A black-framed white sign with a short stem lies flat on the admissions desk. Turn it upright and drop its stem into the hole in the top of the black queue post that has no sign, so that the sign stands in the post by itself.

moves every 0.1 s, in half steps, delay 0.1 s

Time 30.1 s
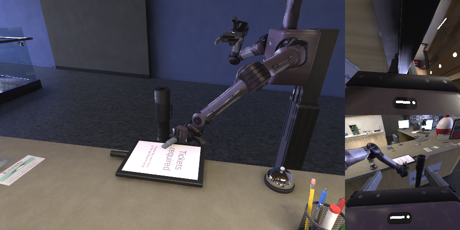C525 R573532545449524417415500552110e620568652 L491620425434500424501400499016e578550441

Le509510495
hold
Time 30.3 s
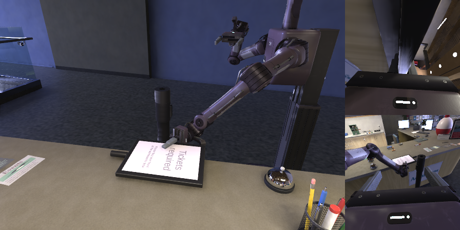C525 R573532545449524417415500552110e620568652 L491620425434500424501400499016e580551439

Le508516498
Le508522498
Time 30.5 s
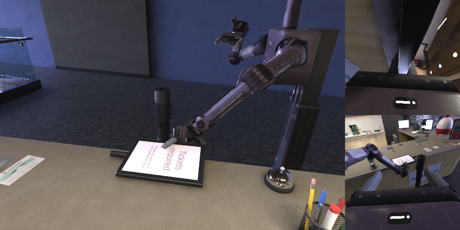C525 R573532545449524417415500552110e621568652 L491620425434500424501400499016e580551439

hold
Le507520503
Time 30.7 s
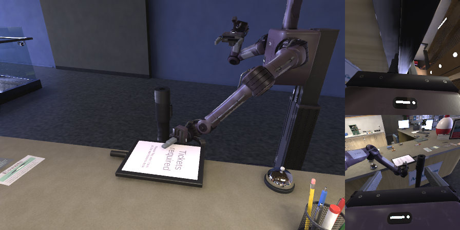C525 R573532545449524417415499552110e620568652 L491621425434500425501400499016e581553438

Le509530504
hold
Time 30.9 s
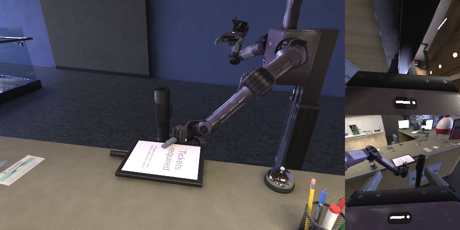C525 R573532545449524417415500552110e620568652 L491620425434501424500400499016e582555438

Le506526506
Le509532507
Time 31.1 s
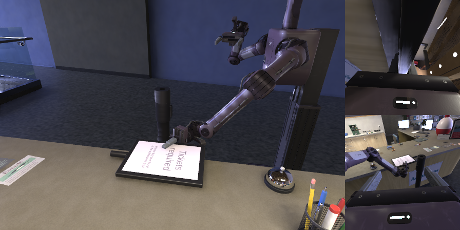C525 R573532545449524417415500552110e621568652 L491620425434500424501400499016e583558438

Le507530508
Le510532508
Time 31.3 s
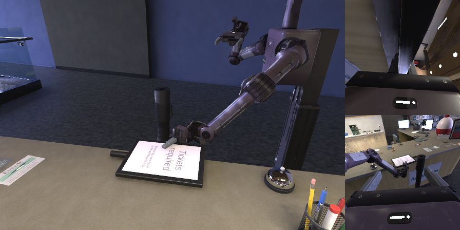C525 R573532545449524417415500552110e621568652 L491620424434500424501400499016e584560439

Le511536510
Le511536510
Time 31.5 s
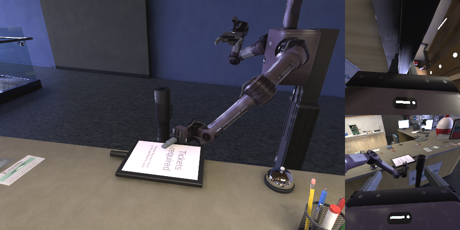C525 R573532545449524417415500552110e621568652 L491620424434500425500400499016e585563439

Le513536511
Le514538512
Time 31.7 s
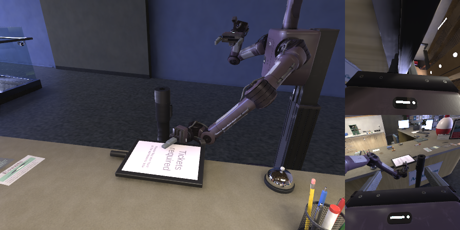C525 R573532545449524417415500552110e620568652 L491620424434500425501400499016e587568440

Le514534512
Le514534512
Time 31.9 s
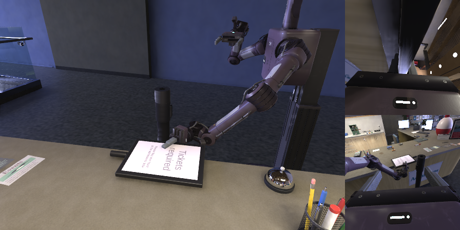C525 R573532545449524417415500552110e620568652 L491620424434500425501400499016e589572441

Le515536514
Le516536516
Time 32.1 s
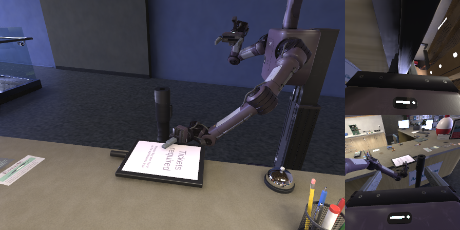C525 R573532545449524417415500552110e620568652 L491620424434500424501400499016e591576442

Le517536518
L504494502e517536518
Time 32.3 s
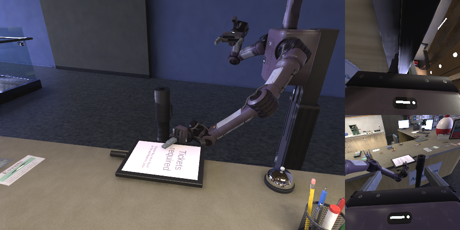C525 R573532545449524417415500552110e620568652 L491620424434500424501400499016e592577442

L504480502497502499500e514518503
L504454502493504500500
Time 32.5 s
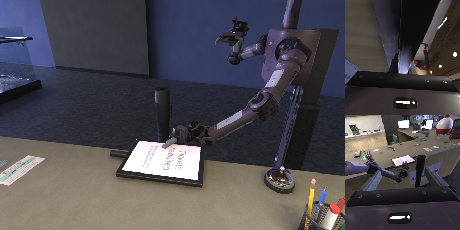C525 R573532545449524417415500552110e620568652 L491620425434501425500400499016e595581443

L501426502486510499500
L500408500479518496500
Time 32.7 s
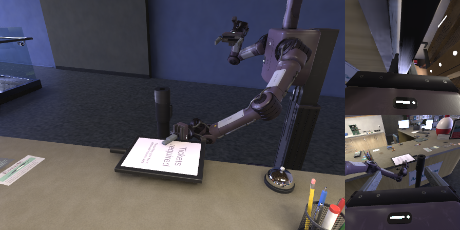C525 R573532545449524417415500552110e620568652 L491615425433499426500400502016e595580441

L502402496475522494500
L504408495473524493500
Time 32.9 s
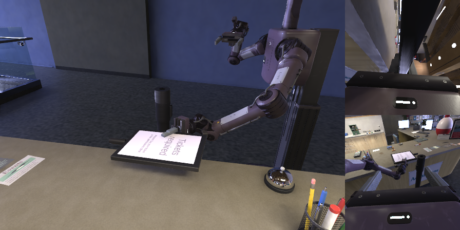C525 R573532545449524417415500552110e620568652 L491602424425495434497401512016e599571431

L504418495471524494500
L504422495471524494500
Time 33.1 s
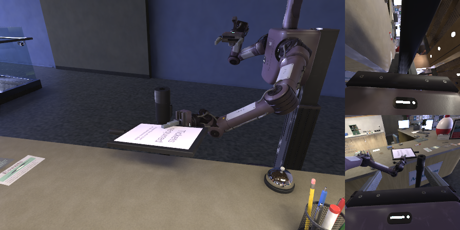C525 R573532545449524417415499552110e620568652 L491596424420492440496402519016e601568428

L505424497471524494500
L505426497471524494500
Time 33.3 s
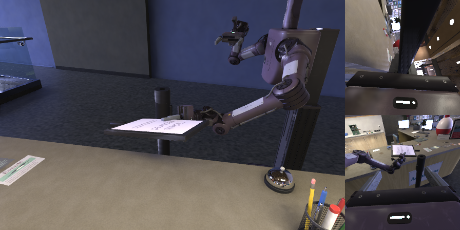C525 R573532545449524417415500552110e621568652 L491588423415489449495405530016e605561422

L505428497471522494500
L506428494472522496500
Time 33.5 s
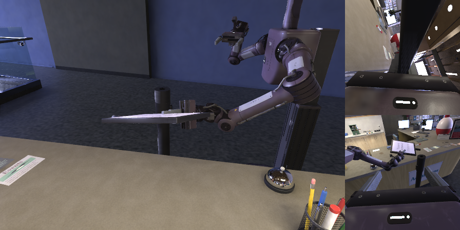C525 R573532545449524417415500552110e621568652 L491579423409486461495410543016e612549416

L507428496472524496500
L508430498473524493500
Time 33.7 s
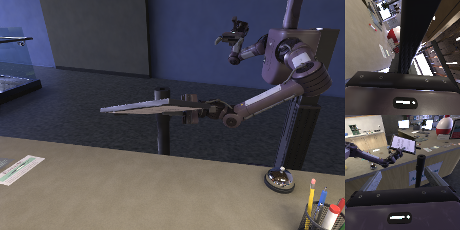C525 R573532545449524417415500552110e621568652 L492572422405485472498415552016e617542414

L507430500473522493500
L505430501472522496500
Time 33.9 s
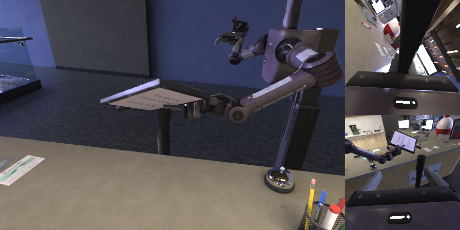C525 R573532545449524417415500552110e621568652 L492566422403487479499419558016e620538413

L506432506472524496500
L508434509472524496500
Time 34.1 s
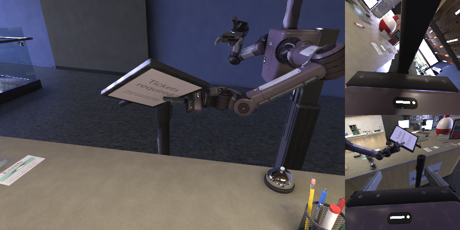C525 R573532545449524417415499552110e621568652 L492559422401488490502425566016e624531412

L508436514472522496500e532474499
L509438518474522495500
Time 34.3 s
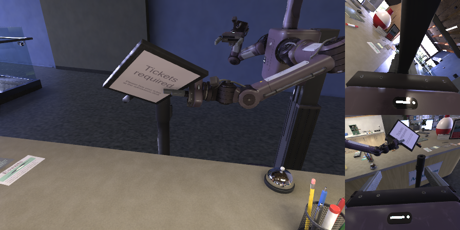C525 R573532545449524417415500552110e621568652 L493552424400492503508434575016e631525412

L509440523475524497500
L507442528475524497500
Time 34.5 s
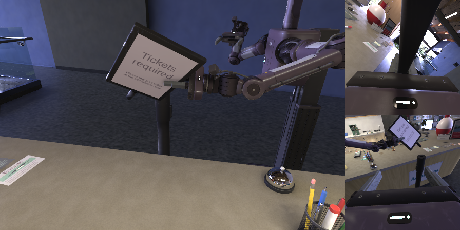C525 R573532545449524417415500552110e621568652 L494547425401495511512440579016e633523412

L507444531474522495500
L507446535472522496500
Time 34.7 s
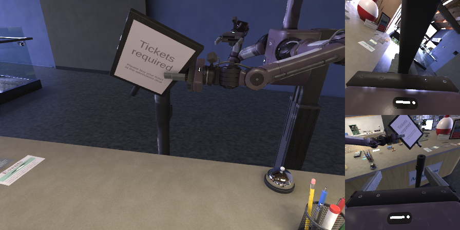C525 R573532545449524417415500552110e621568652 L494540429403501523519449584016e636519413

L508448542473524498500
L507448547475524497500
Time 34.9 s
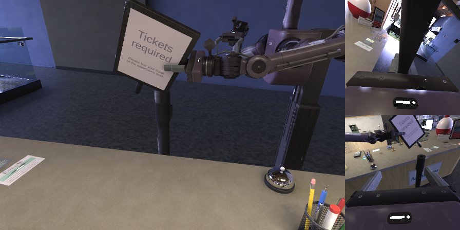C525 R573532545449524417415500552110e621568652 L494536432405505530524456586016e636518413

L507450551475524497500
L508454556475524497500
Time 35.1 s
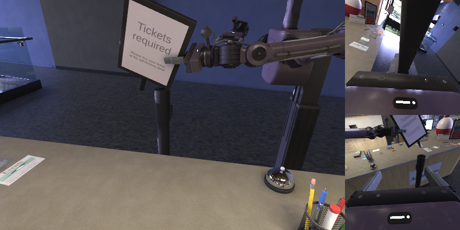C525 R573532545449524417415500552110e621568652 L495531438408512538531464588016e636516414

L506454561475524497500
L506454564476522495500
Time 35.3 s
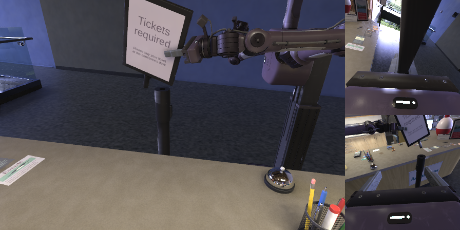C525 R573532545449524417415500552110e621568652 L495527444413519545539472588016e635515414

L508454565476522495500
L510454564475524497500
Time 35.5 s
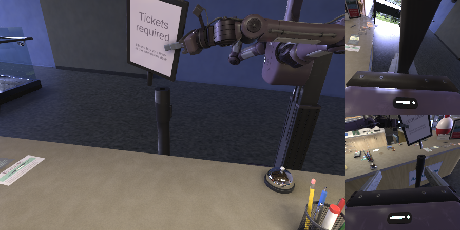C525 R573532545449524417415500552110e621568652 L496522452419529551547480586016e631511416

L510456564476524498500
L508458565477524497500
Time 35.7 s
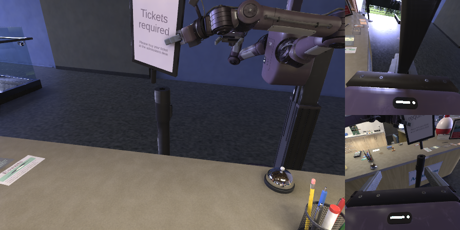C525 R573532545449524417415500552110e621568652 L496518459425536556555487583016e627505418

L509464567476524495500
L511472566475524497500
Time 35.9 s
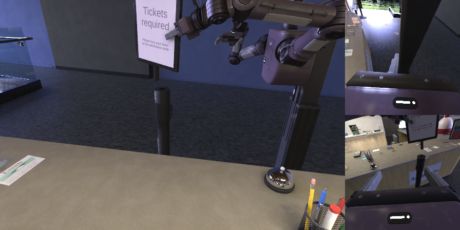C525 R573532545449524417415499552110e621568652 L497516464430542558561492579016e626502420

L511498554480520498500
L512526535490512499500
